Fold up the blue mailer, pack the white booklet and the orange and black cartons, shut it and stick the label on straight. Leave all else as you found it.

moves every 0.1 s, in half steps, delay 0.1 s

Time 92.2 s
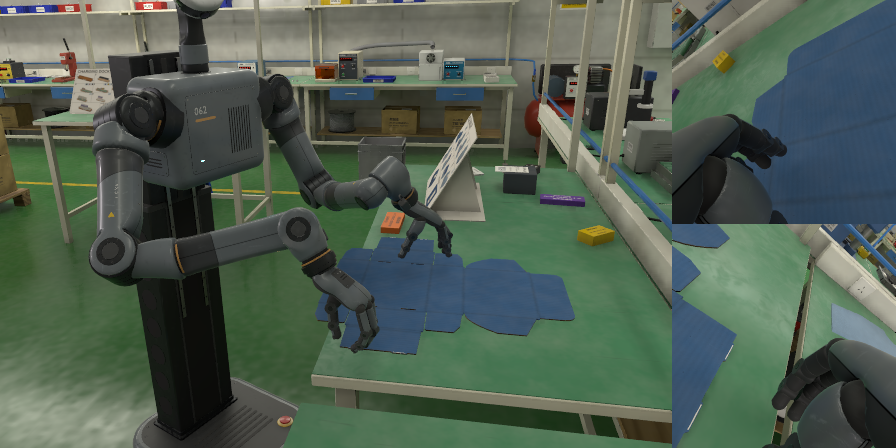C520 R506638479488599500591512461031t517523623i526570624m506571624r485571621e401604494 L555638571491600503403492476096t517513622i529394623m506393625r482393621e488615636

R480506582517494533500 L517500515498538499500
R479506584518494531500 L515500514498538499500
R475508588515492523500 L515498514500538500500
R473508592509490514500 L513498514500538500500
R469510596504490506500 L513498514497538501500
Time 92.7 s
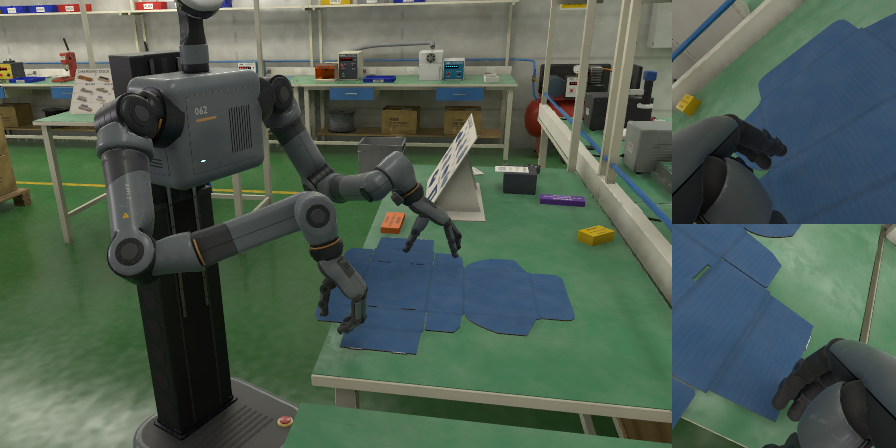C520 R500640501465593511588536470031t517523623i526570624m506571624r485571621e407605496 L559638574492600506401492508096t517513622i529394623m506393625r482393621e489613645

R468508598501492498500 L515498514497536501500
R471506588497492487500 L515498514498536499500
R472506576496492478500 L515498514498538499500
R473506565495494470500 L515498514500538500500
R475504561493494465500 L514498512500538500500e517476533
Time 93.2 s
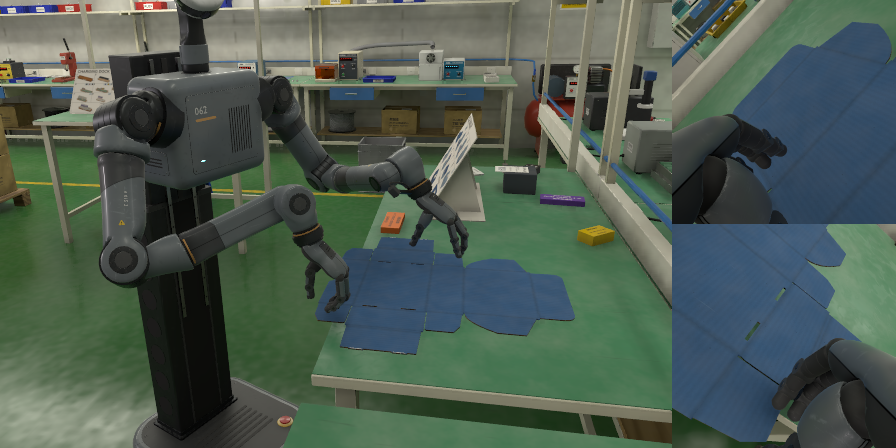C520 R492642524475597507594526476031t517523623i526570624m506571624r485571621e399611503 L563638578494600506410492543096t517513622i529394623m506393625r482393621e491610655

R475504561494494463500 L516498513498536499500
R477506558493494465500 L515498514497536501500
R482510553493494465500 L515500514499538502500
R486512549492494462500 L516500513500538500500
R493516544492496462500e440496525 L516498513498536499500
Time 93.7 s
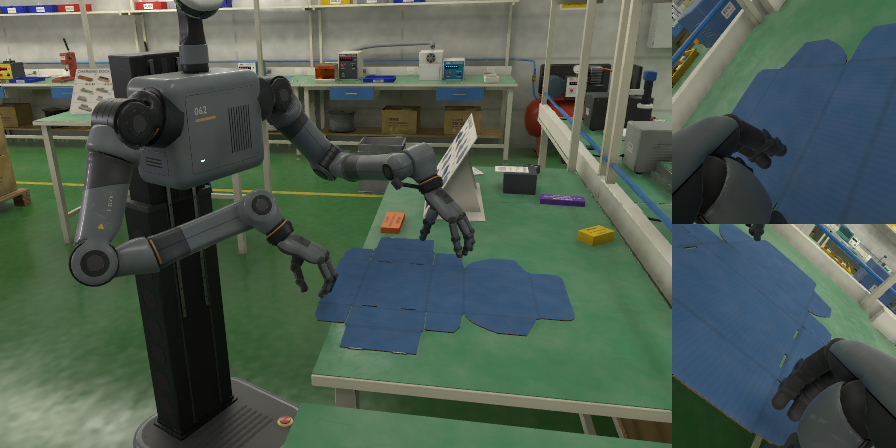C520 R488643539508600499598492481031t517523623i526570624m506571624r485571621e380613510 L567638582495600508431491572096t517513622i529394623m506393625r482393621e496603663

R496518538494496463500 L515498514498536499500
R498520535494496463500 L515498514500538500500
R499520533494496463500 L516498513500538500500
R499518533495496461500 L516498513497538501500
R500518531495496461500e461500554 L514502512497538501500
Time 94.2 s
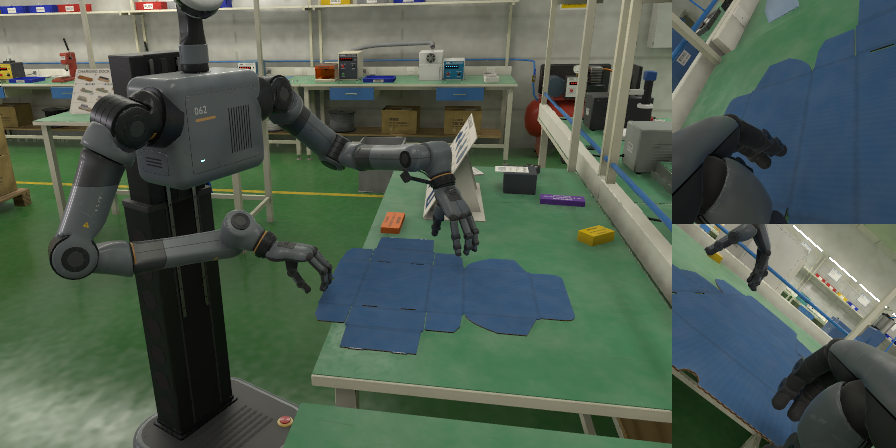C520 R489647549542590494589457486031t517523623i526570624m506571624r485571621e365612519 L571638585498600508460492591096t517513622i529394623m506393625r482393621e501597666

R500522531496496464500e479500536 L511504505500536500500
R504528527496496469500e504502506 L510506498500536500500
R520534513496496478500e529510483 L510510489500538500500
R538530501498498486500 L507514486500538500500
R548516493 L506514483500538500500
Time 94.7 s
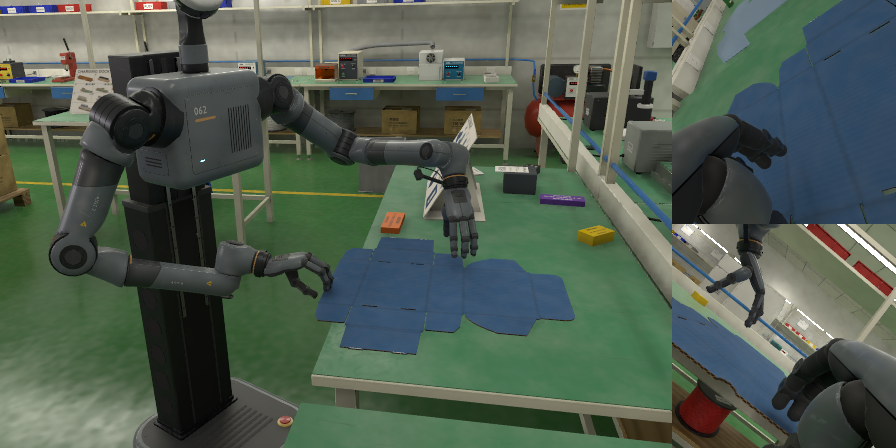C520 R493654556566575492574433491031t517523623i526570624m506571624r485571621e365614525 L574640585500600507499493600096t517513622i529394623m506393625r482393621e509592662

R547504491 L506512485500538500500
R529500492 L505512487500536500500
R509500496 L505512487497536501500
L506512485497538501500
R501500498 L506514485500536500500
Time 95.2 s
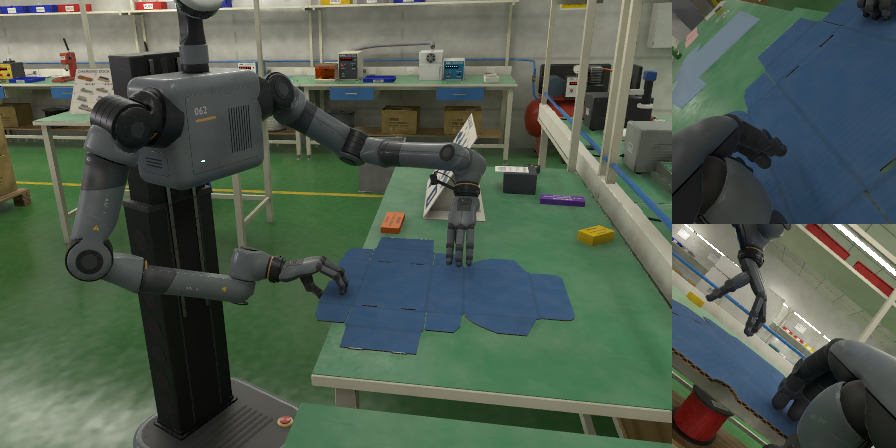C520 R500655555566574492574433491031t517523623i526570624m506571624r485571621e371616525 L576643581502600505530495595096t517513622i529394623m506393625r482393621e514591654

L506520488501528498500
L505524491500520500500
L500528496500510500500
L500530500
L500522500500500500500
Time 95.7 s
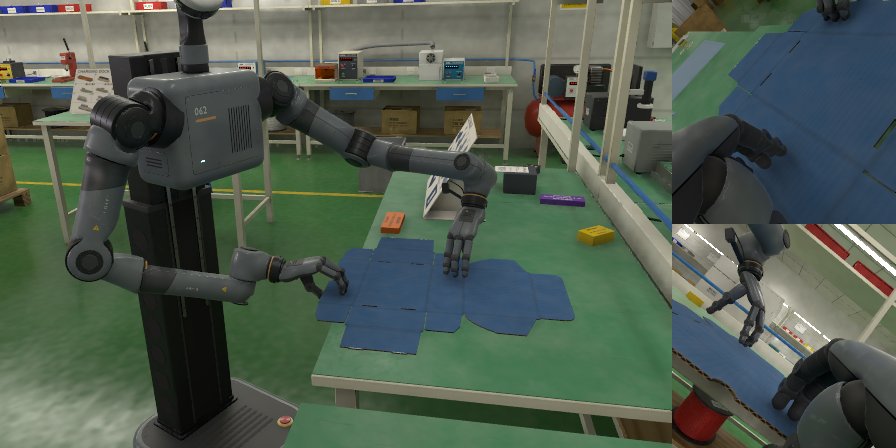C520 R500655555566574492574433491031t517523623i526570624m506571624r485571621e371616525 L577650579503600505548495587096t517513622i529394623m506393625r482393621e518590645

hold
hold
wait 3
R502500501
hold
Lm500499500
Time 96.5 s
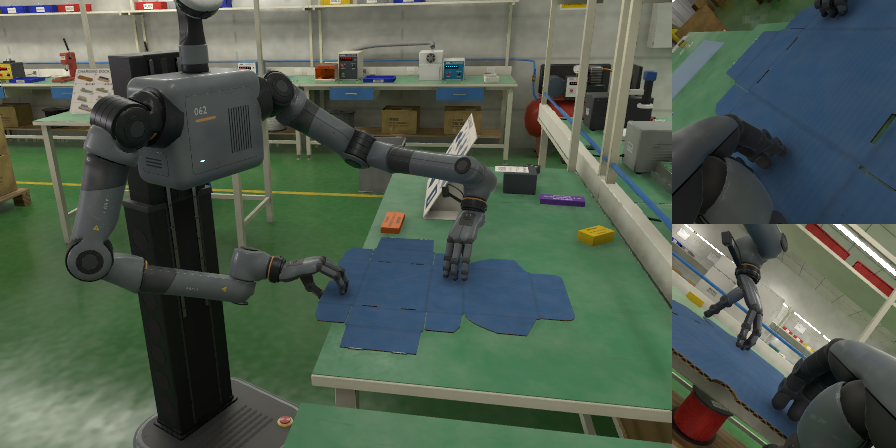C520 R500655555566574492574433491031t517523623i526570624m506571624r485571621e371616525 L577651579502600504549496587096t517513622i529394623m506393624r482393621e518590644

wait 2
L500504500
L500508500
R501502498 L500510500
L500512500m500498501
L500512500
hold
L500514500
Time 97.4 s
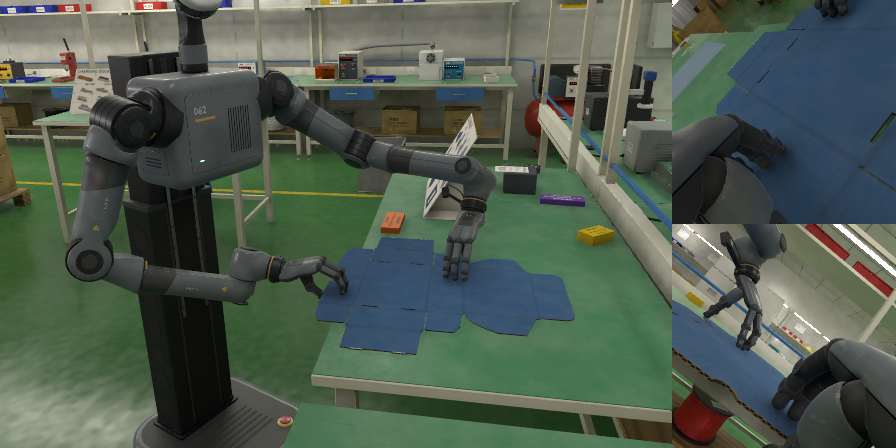C520 R500655555567574492574433491031t517523623i526570624m506571624r485571621e371616525 L577651579502600502549497587096t517513622i529394623m506393625r482393621e518590644

hold
hold
R507458499500500504500
R513412497502500510500e474504572
R521392495501502512500e494506555
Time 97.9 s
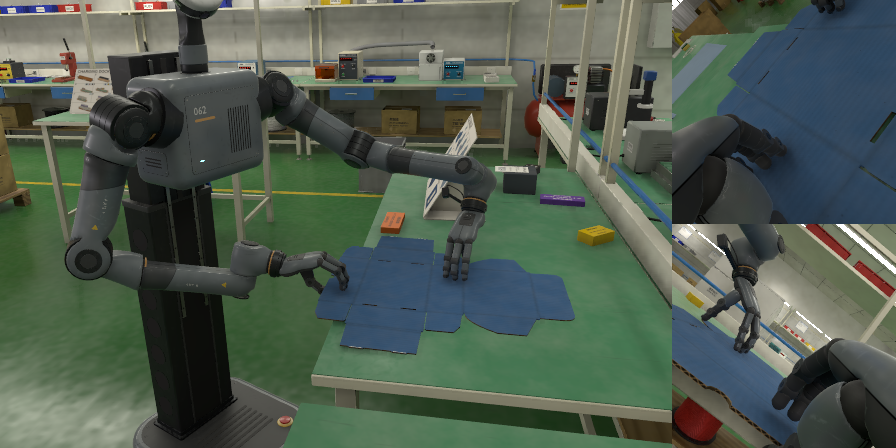C520 R500649555565576492575435491032t517522623i526570624m506571624r485571621e370617528 L577651579502600502549497587096t517513622i529394623m506394625r482393621e518590644

R529398492501502512500e530510499
R539404491500500513500 Lm500497500
R546410490500500513500t500502500
R556412491502500514500t500503500
R564418490502500514500
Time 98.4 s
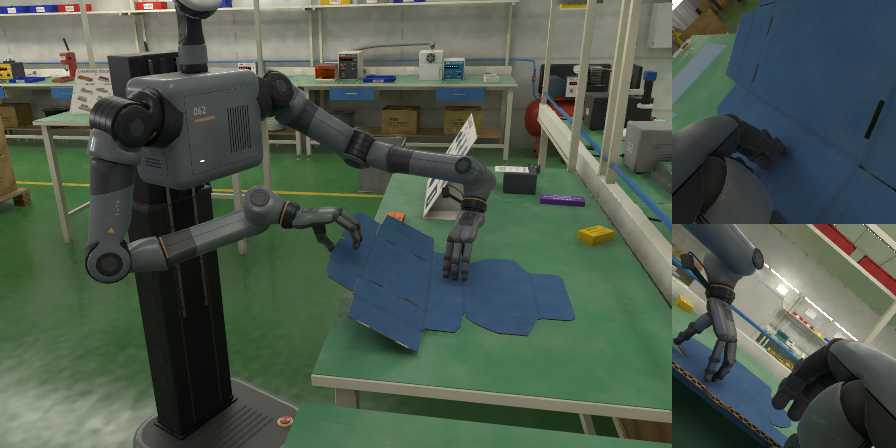C520 R509622552556583493582444489034t517521624i526570624m506571624r485571621e379619529 L577651578502600502549497587096t517513622i529394623m506394625r482393621e518590644

R572424487502500514500t500504500e623496475
R578430484503500513500t501504500e633478451
R586436481501500512500t501505500e636458432
R590446479501500512500e629442436 Lm500497501
R596454479503500513500e620426438
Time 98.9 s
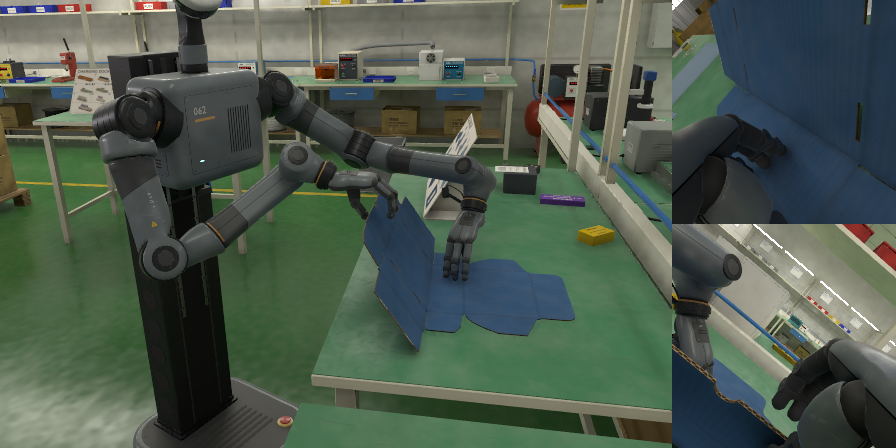C520 R529603549545589494588455489031t517523624i526570624m506571624r485571621e412616518 L577651579502600502549497587096t517513622i529394623m506393624r482393621e518590644

R594462479503500513500e604422450
R577472481501500507500e576436469
R547484488501500503500e541464485
R491502500501500498500e491502491
R441520510499500493500t500503499e446532492
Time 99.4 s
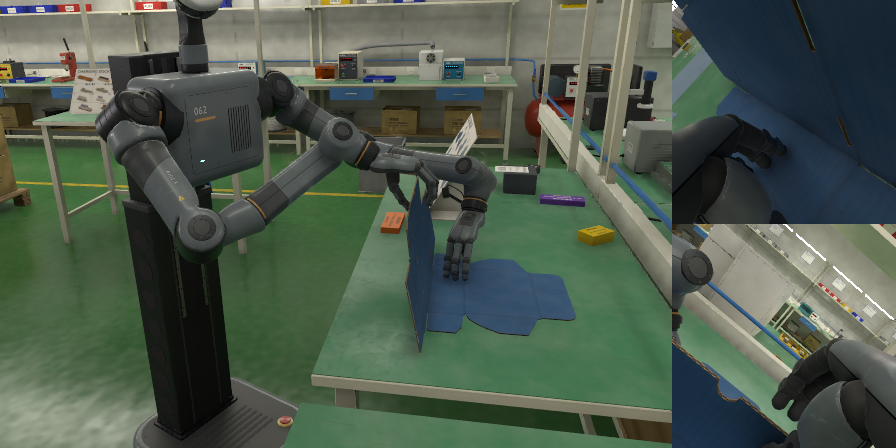C520 R545596546538592495592462489030t517524624i526570624m506571624r485571621e435600506 L577651579502600502549498587096t517513622i529394623m506392625r482393621e518590644

R413534516499500488500t500502499e416546493
R408544518498500486500e404546494 Lm500498500
R409554519497500487500t500500499e398540497
R418556516498500490500e401532501
R450536510t500499500e436516501
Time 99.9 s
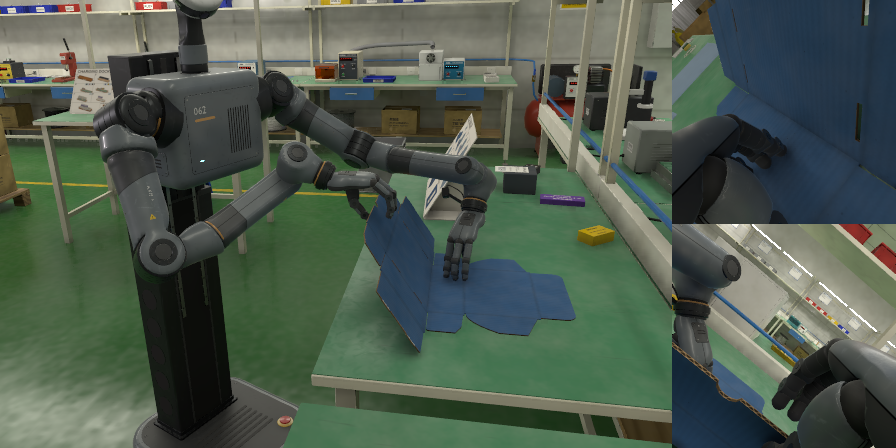C520 R523606550548588494587452489029t517525623i526570624m506571624r485571621e415609505 L577651579502600502548497587096t517513622i529394623m506393625r482393621e518590644

R482514504501500498500
hold
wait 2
Rt500500501
R504502497
R506502496
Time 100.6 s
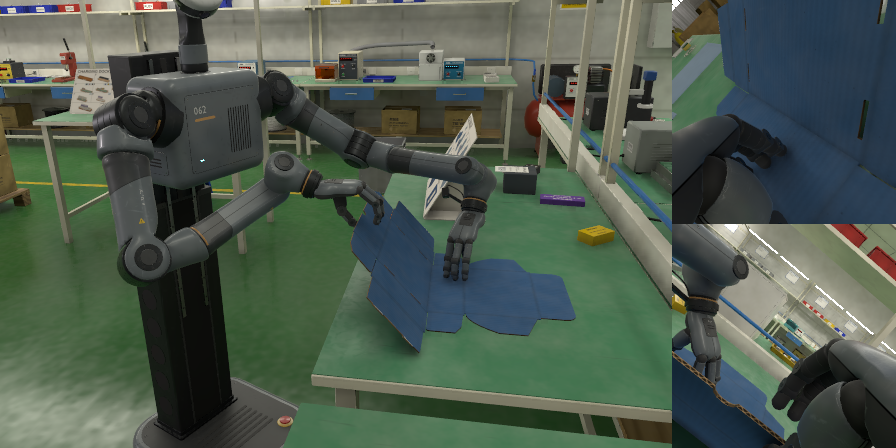C520 R519609551549587494586450489031t517523623i526570624m506571624r485571621e407611506 L577651579502600502548497587096t517513622i529394623m506393624r482393621e518590644

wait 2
Rt501501499
hold
L499492502
L501452503505498498500
R493510501499500497500t500501500 L511422510504492497500m500501500
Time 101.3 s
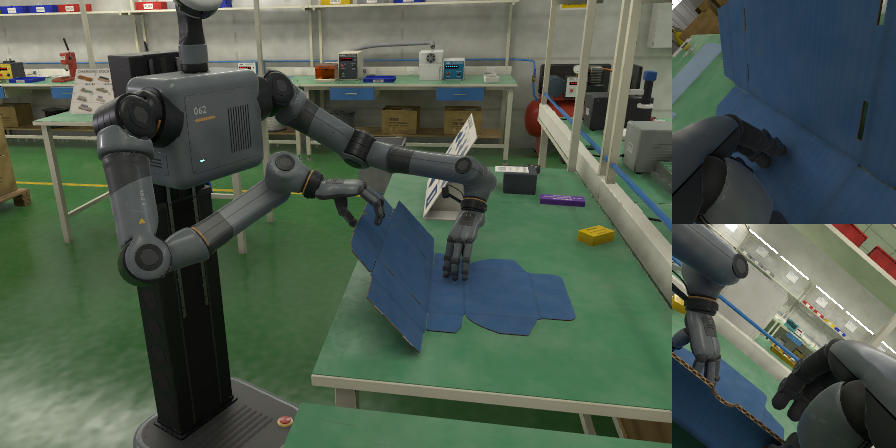C520 R520609550549587494586451489031t517523623i526570624m506571624r485571621e407611506 L577650579502600503548496587096t517513622i529394623m506391625r482393621e518589646

R475526505498500495500 L519422525503482499500m500502500
R457548509497500492500 L529436540500472500500m500502500
R442570513498500490500 L537446546497468501500
R433576513498498490500e403504509 L541450548497466501500
R426560516500498491500e410496505 L539450547500466500500
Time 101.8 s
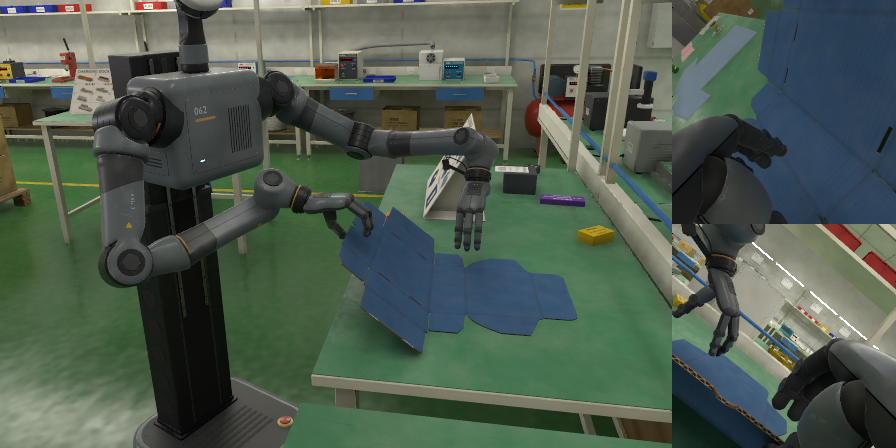C520 R510621552555584493583445490031t517523623i526570624m506571624r485571621e389613508 L584631587502600504528496596096t517513622i529394623m506392625r482393621e518584655

R435522521500498496500e438492502 L539450547500466500500
R457478523501496507500 L542452546498466499500
R497466523501492516500 L549464536498466499500
R547486522501484525500 L561480522498466499500
R578510522501478530500 L571494507498464499500
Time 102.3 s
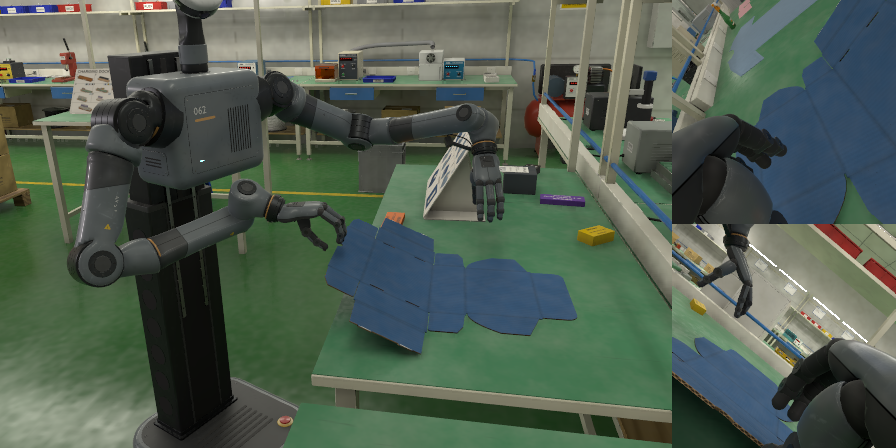C520 R500622558551586496586449494031t517523623i526570624m506571624r485571621e389613507 L596619599501600503496497600096t517513622i529394623m506392625r482393621e520580658

R583524522499476529500 L577506494499464502500
R570532525498474526500 L579510491499466502500
R556534526497470523500 L579508491498466499500
R546536528495470522500 L558506492499474497500
R542538528496470521500 L528504494499486497500
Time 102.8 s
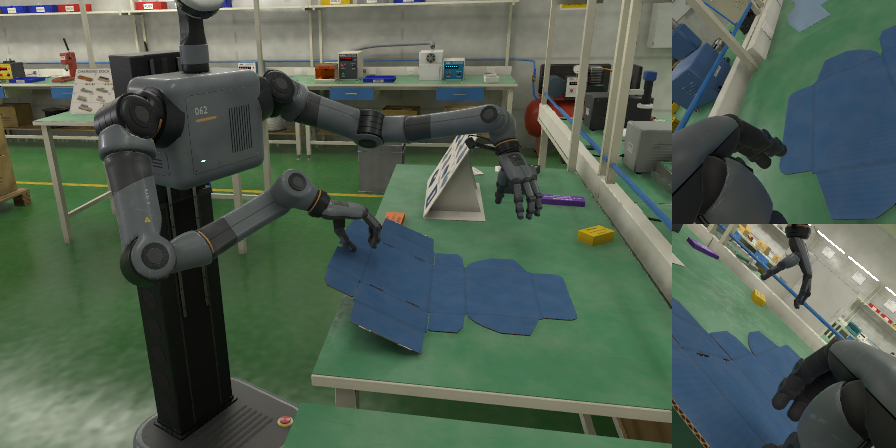C520 R518630566528596503594472518031t517523623i526570624m506571624r485571621e415608504 L617621598499600502464498593096t517513622i529394623m506392625r482393621e527575644

R538540526496468521500
R532546521495470518500 L499502502501500498500
R522552514496474516500e550468494 L500500500
R512560506495478513500
R504558500495484509500
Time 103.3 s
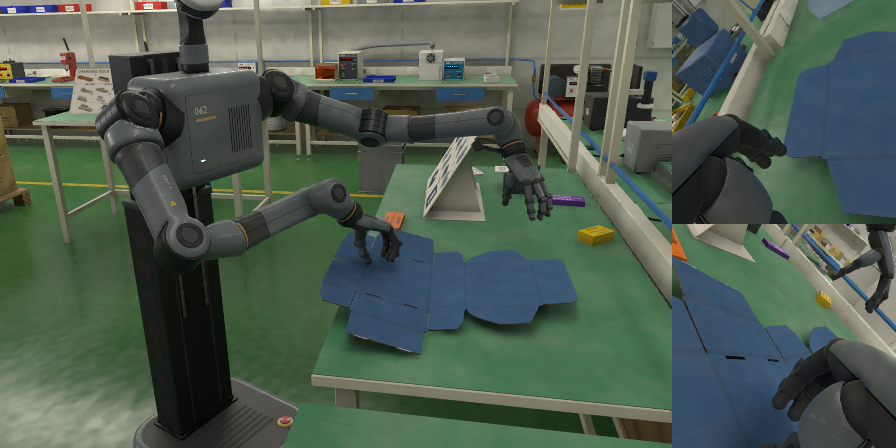C520 R526643572510599504589490544031t517523623i526570624m506571624r485571621e430600502 L619621597500600502461498592096t517513622i529394623m506392625r482393621e527575643

R501550498498490504500
R498534499
R496520498
hold
Rt500499501
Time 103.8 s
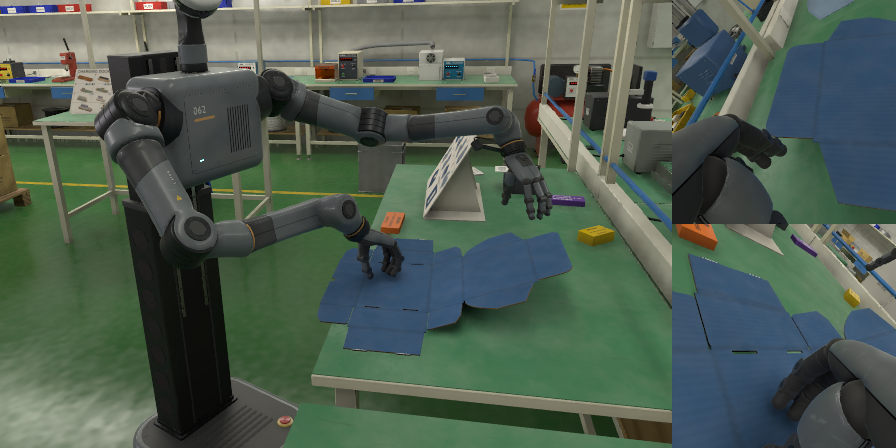C520 R526650572507600503586493550030t516524623i526570624m506571624r485571621e431600503 L618621597501600502461498592096t517513622i529394623m506392625r482393621e527575643

hold
hold
Rt501499501
L504502500
Rt501498501
L504504500
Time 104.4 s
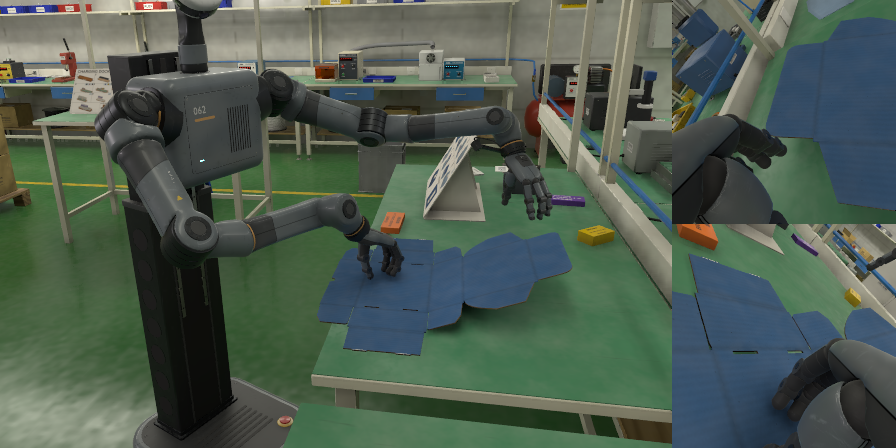C520 R526650572506600503586493550030t516524623i526570624m506571624r485571621e432599503 L619621597501600502461498592096t517513622i529394623m506392625r482393621e527575643

Rt501498501
R499520497
L502508501
Rt502498501 L499542502497500501500
L496578503
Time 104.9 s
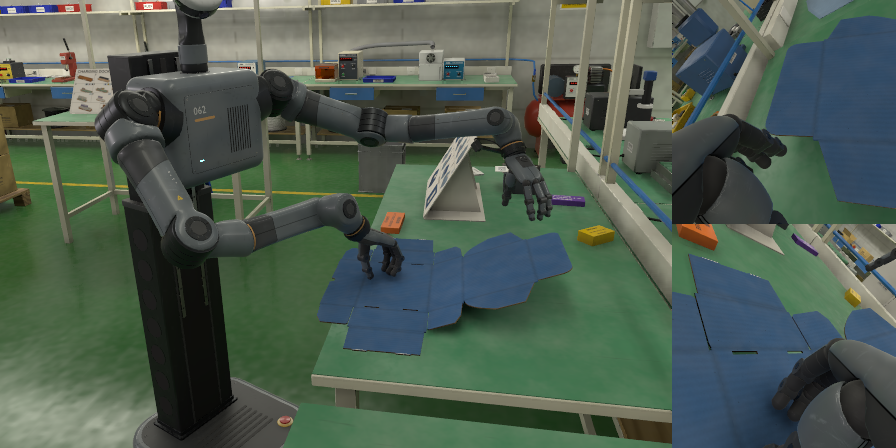C520 R526650572506600503586493550030t516524624i526570624m506571624r485571621e432599503 L618624597501600501461499592096t517513622i529394623m506392625r482393621e527576643

L491586504497498501500
L489564503
L478524504
L467486508
L461458509500502500500
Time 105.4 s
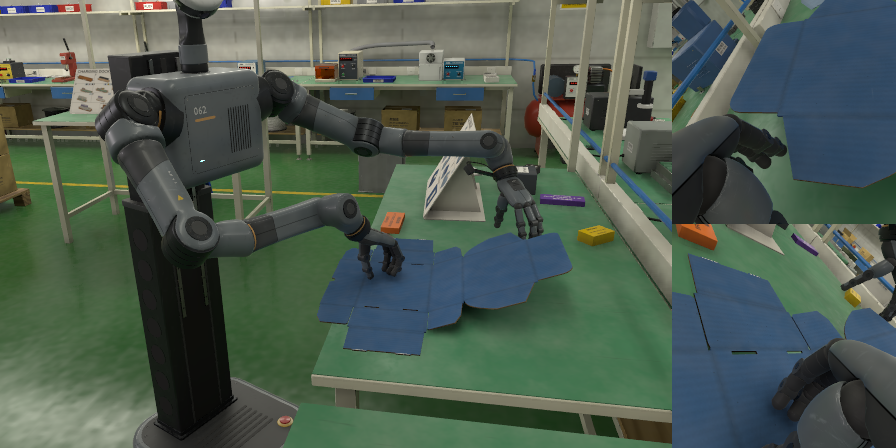C520 R526650572506600503586493550031t517523624i526570624m506571624r485571621e432599503 L614636598500600500460500592096t517513622i529394623m506392625r482393621e523582645

L461444509499504502500
L458440508501508503500e483490554
Rt502498500 L453442508501512503500
L450448510501518503500i500503501
L446450513501522503500i500503501
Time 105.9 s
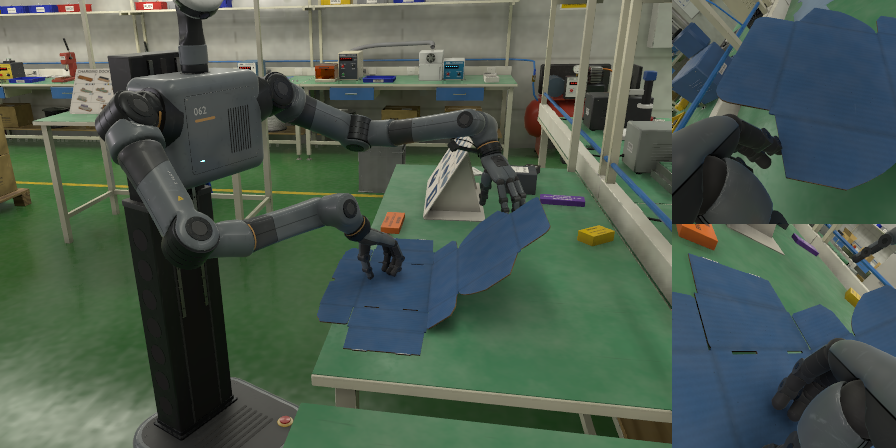C520 R526650572506600503586493550031t517523624i526570624m506571624r485571621e432600503 L603620601501600499465501594096t517513622i529392623m506392625r482393621e517582660

L443456516502528501500i500503501
L440462516504532502500i500503501
L437468517503534504500i500504502
L437472517503536504500
L438476515502538501500
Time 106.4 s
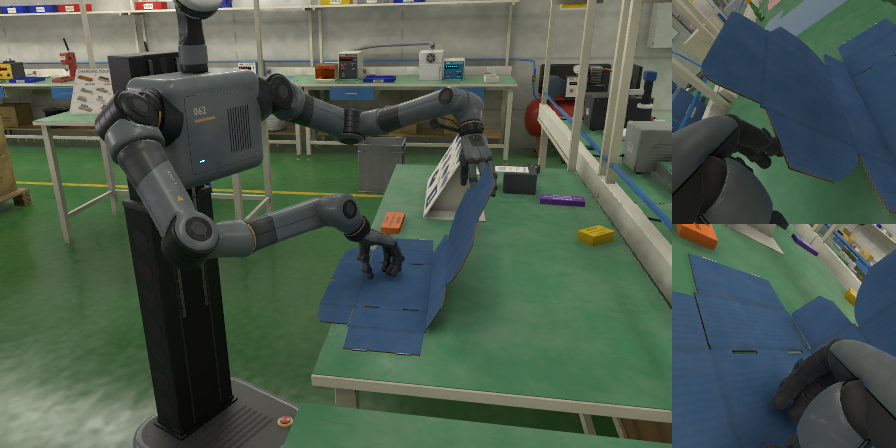C520 R526650572506600503586493550031t517523623i526570624m506571624r485571621e432600503 L585607606501600500494500600096t517513622i529396624m506392625r482393621e511579672

L439482509502536501500
L446488488504534502500
L453490460508530502500i500497499
L457492431512522499500
Rt502498501 L456494410514514498500i501495498
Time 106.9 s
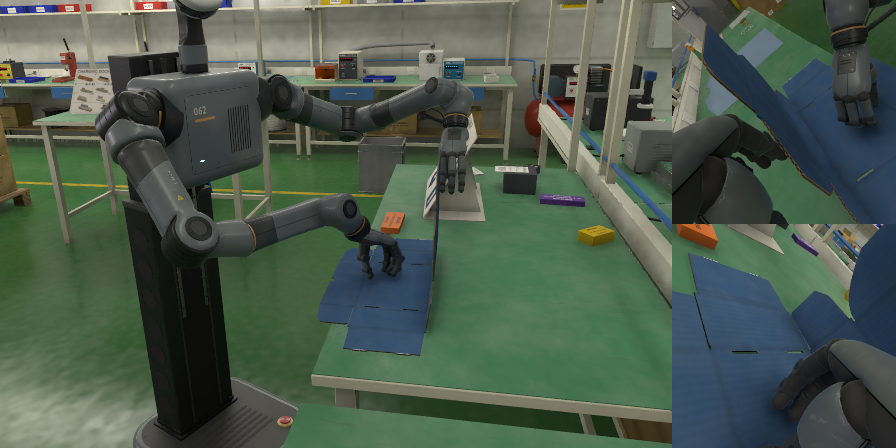C520 R526650572506600503586493550031t517523623i526570624m506571624r485571621e432600503 L571603602501600504521496598096t517513622i529398625m506392625r482393621e510578674

L449498406514506498500i500496498
L440502415513498497500i500496498
L427510436507496499500i501494498
L415516454504496500500
L410530474502494501500i501493498
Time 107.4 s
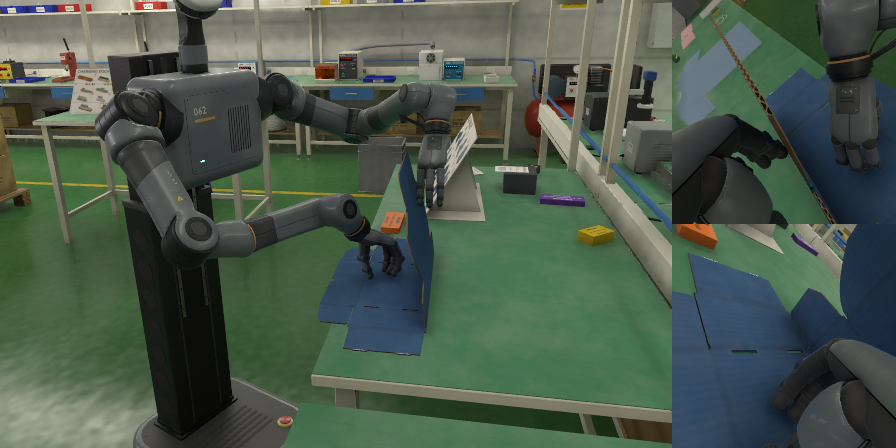C520 R526650572506600503586493550031t517523623i526570624m506571624r485571621e432600503 L554604581504599515523484596096t517513622i529395624m506392625r482393621e515578667

L416538488
L449528499497498501500
Rt501498501
Li500499500
Rt501498501
